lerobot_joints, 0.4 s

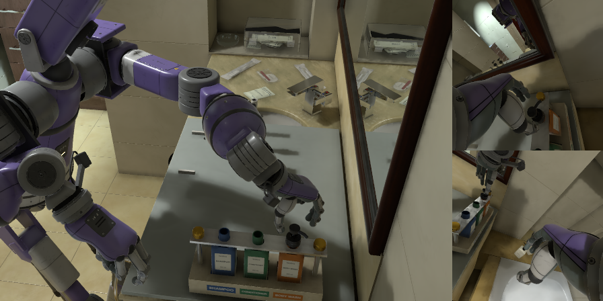R joints 150 82 -107 132 75 -74 52, 441 -280 276, -1 1 -100, 100 0 -1, 50, tips 15 14 124, 24 79 125, 6 79 125, -10 40 66. L joints 118 -6 -84 43 49 -97 92, 668 2 222, -1 0 -100, -68 -74 1, 55, tips 15 -12 124, 24 -82 126, 6 -82 125, -10 -40 66. Torso joints 410. Base. Camera 826 -669 921, -34 72 -60, 90 43 0
{"right_j1.pos": 149.9, "right_j2.pos": 81.9, "right_j3.pos": -106.7, "right_j4.pos": 132.0, "right_j5.pos": 75.2, "right_j6.pos": -74.5, "right_j7.pos": 52.1, "right_grip.pos": 52, "right_thumb_x.pos": 14.7, "right_thumb_y.pos": 14.0, "right_thumb_z.pos": 124.2, "right_index_x.pos": 23.6, "right_index_y.pos": 78.9, "right_index_z.pos": 125.0, "right_middle_x.pos": 5.8, "right_middle_y.pos": 79.5, "right_middle_z.pos": 125.1, "right_ring_x.pos": -9.9, "right_ring_y.pos": 40.0, "right_ring_z.pos": 65.9, "left_j1.pos": 118.3, "left_j2.pos": -5.6, "left_j3.pos": -84.1, "left_j4.pos": 43.4, "left_j5.pos": 49.4, "left_j6.pos": -97.4, "left_j7.pos": 92.4, "left_grip.pos": 57, "left_thumb_x.pos": 15.2, "left_thumb_y.pos": -12.1, "left_thumb_z.pos": 124.2, "left_index_x.pos": 23.6, "left_index_y.pos": -82.3, "left_index_z.pos": 125.6, "left_middle_x.pos": 6.1, "left_middle_y.pos": -82.2, "left_middle_z.pos": 125.3, "left_ring_x.pos": -10.0, "left_ring_y.pos": -40.0, "left_ring_z.pos": 65.7, "t1.pos": 410.1, "forward.pos": 0.0, "left.pos": 0.0, "turn_left.pos": 0.0}

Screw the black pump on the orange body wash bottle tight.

{"right_j1.pos": 149.9, "right_j2.pos": 81.9, "right_j3.pos": -106.7, "right_j4.pos": 132.0, "right_j5.pos": 75.2, "right_j6.pos": -74.5, "right_j7.pos": 52.1, "right_grip.pos": 52, "right_thumb_x.pos": 14.8, "right_thumb_y.pos": 14.1, "right_thumb_z.pos": 124.2, "right_index_x.pos": 23.6, "right_index_y.pos": 78.6, "right_index_z.pos": 125.0, "right_middle_x.pos": 5.4, "right_middle_y.pos": 79.9, "right_middle_z.pos": 125.1, "right_ring_x.pos": -9.9, "right_ring_y.pos": 40.0, "right_ring_z.pos": 65.3, "left_j1.pos": 114.2, "left_j2.pos": -5.3, "left_j3.pos": -85.1, "left_j4.pos": 44.2, "left_j5.pos": 46.8, "left_j6.pos": -94.6, "left_j7.pos": 94.4, "left_grip.pos": 43, "left_thumb_x.pos": 15.2, "left_thumb_y.pos": -18.2, "left_thumb_z.pos": 124.2, "left_index_x.pos": 23.6, "left_index_y.pos": -74.5, "left_index_z.pos": 125.6, "left_middle_x.pos": 6.1, "left_middle_y.pos": -74.2, "left_middle_z.pos": 125.3, "left_ring_x.pos": -10.0, "left_ring_y.pos": -40.1, "left_ring_z.pos": 65.4, "t1.pos": 410.1, "forward.pos": 0.0, "left.pos": 0.1, "turn_left.pos": 0.0}
